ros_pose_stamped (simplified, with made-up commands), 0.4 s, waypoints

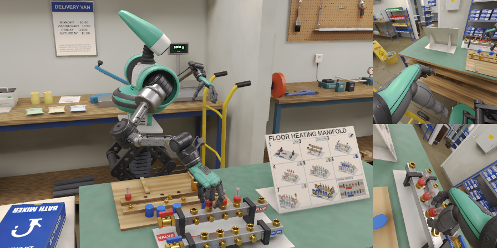R 72 -767 118, -1 -1 -100, 65 -76 0, 35, tips 15 22 124, 24 72 125, 6 72 125, -10 41 66, -21 39 60. L 336 21 263, -39 -38 -84, -66 75 -3, 96, tips 15 12 123, 21 -106 124, 4 -106 125, -13 -107 122, -28 -104 102. Base. Camera -313 -1709 724, 29 90 -31, 95 -30 1
right_pose: {position: {x: 0.0717, y: -0.7667, z: 0.1181}, orientation: {x: 0.937, y: 0.348, z: -0.005, w: 0.002}}
right_gripper: {position: 0.0347}
right_thumb: {thumb_x: 0.0151, thumb_y: 0.0219, thumb_z: 0.1244}
right_index: {index_x: 0.0240, index_y: 0.0717, index_z: 0.1251}
right_middle: {middle_x: 0.0063, middle_y: 0.0716, middle_z: 0.1251}
right_ring: {ring_x: -0.0100, ring_y: 0.0405, ring_z: 0.0657}
right_little: {little_x: -0.0210, little_y: 0.0390, little_z: 0.0598}
left_pose: {position: {x: 0.3360, y: 0.0215, z: 0.2633}, orientation: {x: 0.335, y: -0.900, z: 0.113, w: 0.256}}
left_gripper: {position: 0.0960}
left_thumb: {thumb_x: 0.0151, thumb_y: 0.0120, thumb_z: 0.1231}
left_index: {index_x: 0.0211, index_y: -0.1057, index_z: 0.1242}
left_middle: {middle_x: 0.0040, middle_y: -0.1062, middle_z: 0.1253}
left_ring: {ring_x: -0.0125, ring_y: -0.1069, ring_z: 0.1215}
left_little: {little_x: -0.0281, little_y: -0.1044, little_z: 0.1022}
base: {forward: 0.0000, left: 0.0000, turn_left: 0.000}

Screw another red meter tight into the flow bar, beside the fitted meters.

right_pose: {position: {x: 0.0721, y: -0.7663, z: 0.1178}, orientation: {x: 0.936, y: 0.351, z: -0.003, w: 0.001}}
right_gripper: {position: 0.0265}
right_thumb: {thumb_x: 0.0151, thumb_y: 0.0269, thumb_z: 0.1244}
right_index: {index_x: 0.0240, index_y: 0.0676, index_z: 0.1251}
right_middle: {middle_x: 0.0063, middle_y: 0.0676, middle_z: 0.1251}
right_little: {little_x: -0.0210, little_y: 0.0391, little_z: 0.0594}
left_pose: {position: {x: 0.3361, y: 0.0216, z: 0.2633}, orientation: {x: 0.335, y: -0.899, z: 0.113, w: 0.256}}
base: {forward: -0.0001, left: 0.0000, turn_left: 0.000}
